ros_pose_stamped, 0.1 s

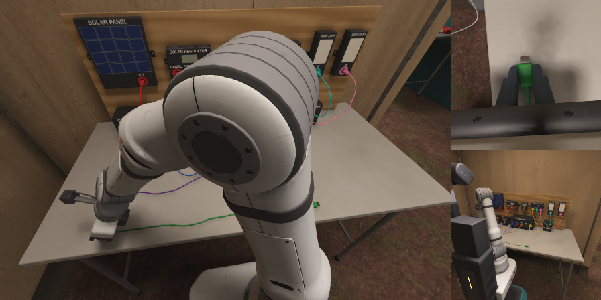R 275 442 15, 0 50 -87, 100 0 0, 17. Base. Head -8 44. Camera 4 138 550, 71 -10 -70, -14 -99 0
pose: {position: {x: 0.2752, y: 0.4419, z: 0.0154}, orientation: {x: -0.685, y: -0.682, z: -0.182, w: 0.181}}
gripper: {position: 0.0168}
base: {forward: 0.0000, left: 0.0000, turn_left: 0.000}
head: {pan: -0.141, tilt: 0.769}

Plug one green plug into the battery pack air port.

pose: {position: {x: 0.2761, y: 0.4408, z: 0.0422}, orientation: {x: -0.685, y: -0.682, z: -0.181, w: 0.180}}
gripper: {position: 0.0000}
base: {forward: -0.0001, left: 0.0000, turn_left: 0.000}
